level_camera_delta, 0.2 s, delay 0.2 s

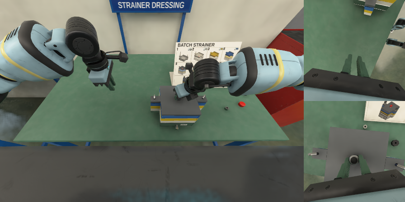R 140 400 312, -12 94 32, 94 0 34, 27. L -175 323 313, 1 99 15, 1 15 -99, 16. Base. Head 0 54. Camera 568, 0 81 58, 100 0 0

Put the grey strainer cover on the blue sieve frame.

R500504499500500500473 L500500500 E500500
